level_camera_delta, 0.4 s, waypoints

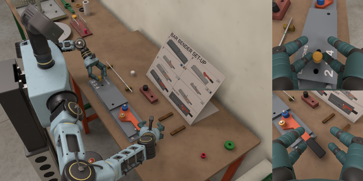R 70 981 682, 13 57 81, 99 0 -17, 47, tips 19 -32 131, 19 31 131, -19 30 131, -19 -31 131. L -203 1060 1089, 53 57 -63, -77 0 -64, 36, tips 19 26 131, 19 -26 131, -19 -15 130, -19 15 129. Base. Camera 1145, 0 73 68, 100 0 0

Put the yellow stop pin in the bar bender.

R500500500500500500499t500500500i500500500m500500500r500500500 L500511500500500500501t500500500i500499500m500518492r500483492
